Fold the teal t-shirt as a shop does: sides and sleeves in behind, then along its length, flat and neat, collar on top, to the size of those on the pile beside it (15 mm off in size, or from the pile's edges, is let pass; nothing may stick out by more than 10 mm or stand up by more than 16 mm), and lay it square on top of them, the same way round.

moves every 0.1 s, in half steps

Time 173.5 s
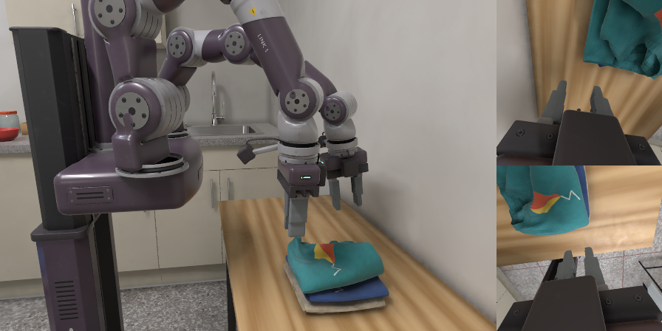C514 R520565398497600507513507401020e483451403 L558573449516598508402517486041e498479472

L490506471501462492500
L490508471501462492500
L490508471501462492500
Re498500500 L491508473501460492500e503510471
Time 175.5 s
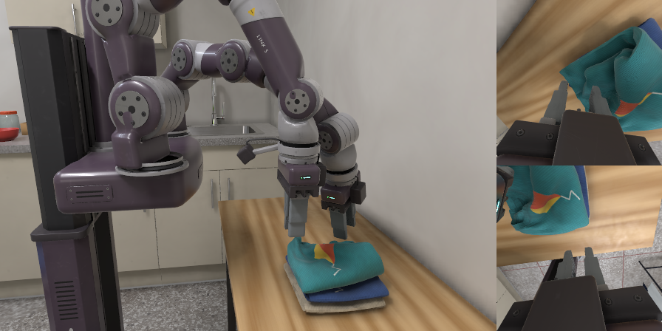C514 R520565398497600507513507401020e483451403 L553581432518595525443531424037e497490455

L488524499498496502500
L490524501498496502500
L494524501
L498524500
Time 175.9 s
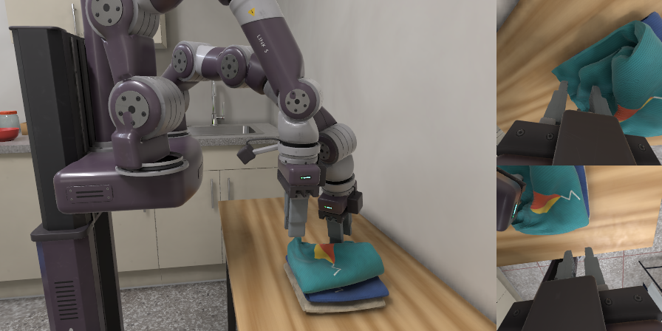C514 R520565398497600507513507401020e483451403 L551587432516596524445529422037e497493455

L498520500
L498512502
hold
L498500502
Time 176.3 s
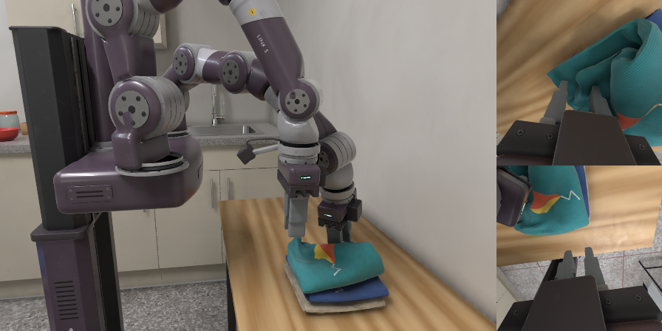C514 R520565398497600507513507401020e483451403 L551590432516596524445529422037e498495454

hold
hold
L498502500
L498504500
L498504502
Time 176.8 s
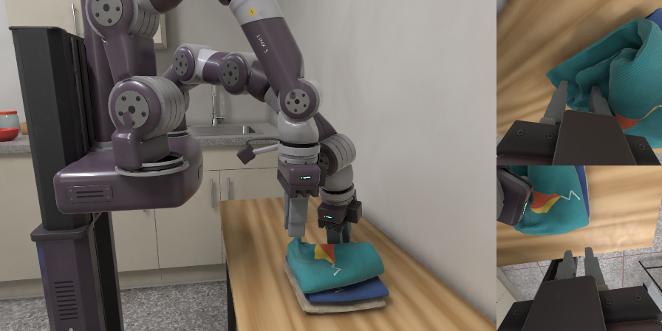C514 R520565398497600507513507401020e483451403 L551591432516596524445529422037e498496454

hold
L498498502
hold
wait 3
L493502495500500500483
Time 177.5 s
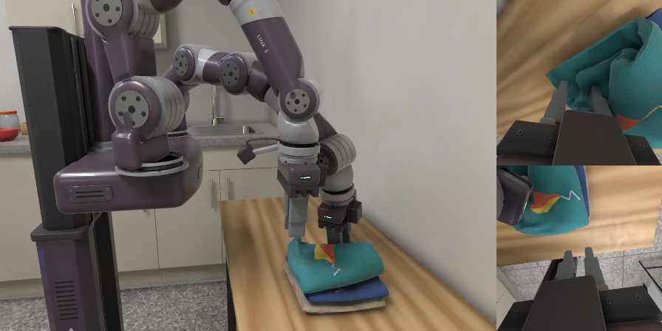C514 R520565398497600507513507401020e483451403 L551591432516596524445529422036e498496454

L491504489
L491502491
hold
hold
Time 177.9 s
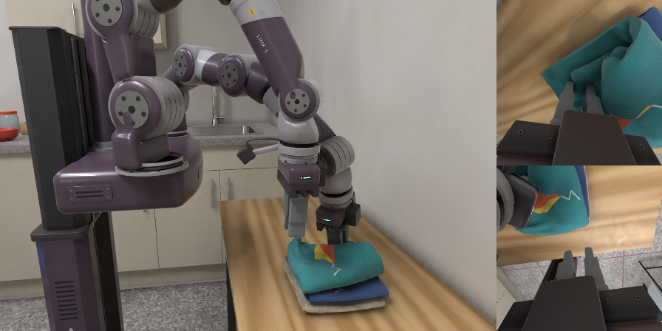C514 R520565398497600507513507401020e483451403 L550592430516596524445529422020e497497453

hold
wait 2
L498500500500500498493
L496500498
L496500498500500500496
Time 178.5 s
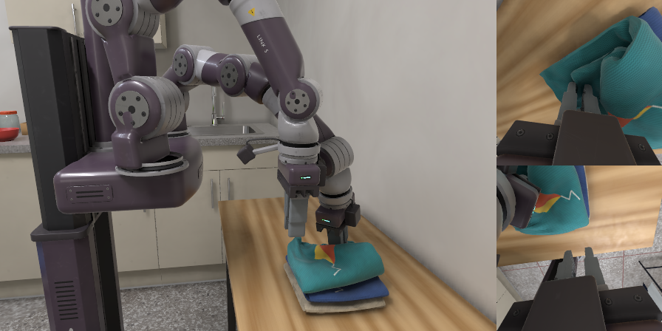C514 R520565398497600507513507401020e483451403 L550592430517596524445530422013e497497453

L496500498
L496500498500500500497
L496500498
hold
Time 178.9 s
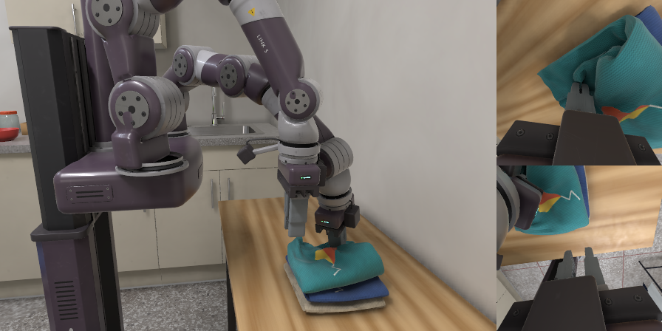C514 R520565398497600507513507401020e483451403 L549592429517596524445530422002e497497452

hold
L498498500498500500497
hold
L498498502
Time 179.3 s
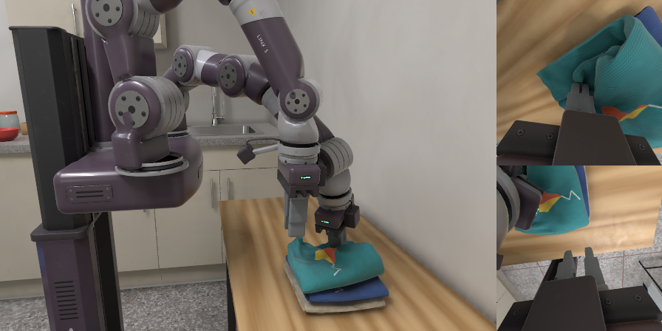C514 R520565398497600507513507401020e483451403 L549592429517596524445529422002e497497453

L498498502500500500504
hold
L498492504498500502500
L501486506494500503500
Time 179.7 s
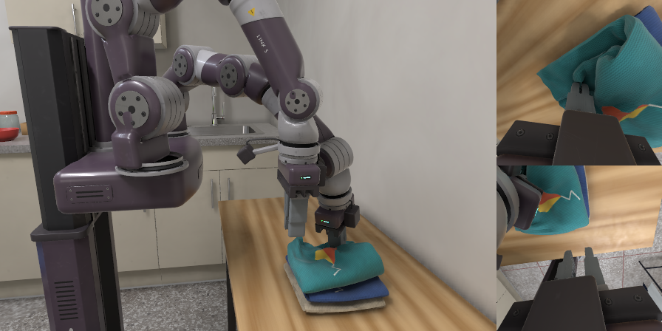C514 R520565398497600507513507401020e483451403 L549592429516596523445528422002e497497453

L503484506493500505500
L503484506493500505500
L503484506495500505500
L501484506495500505500
